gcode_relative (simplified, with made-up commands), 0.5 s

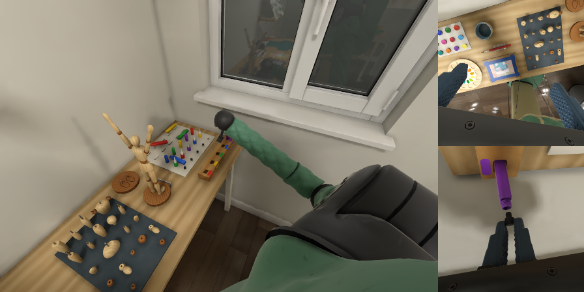R 724 -561 915, 50 -54 -67, 73 68 0, 10. L 563 309 1411, 0 0 -100, 0 -100 0, 110. Base. Head -37 43. Camera 125 -49 1512, 58 -43 -69, -60 -80 0

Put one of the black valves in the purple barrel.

T1 G91 G1 X0.0 Y0.2 Z-3.8 A0.0 B0.0 C0.0 S0.2
T2 G91 G1 X-0.1 Y0.3 Z0.0
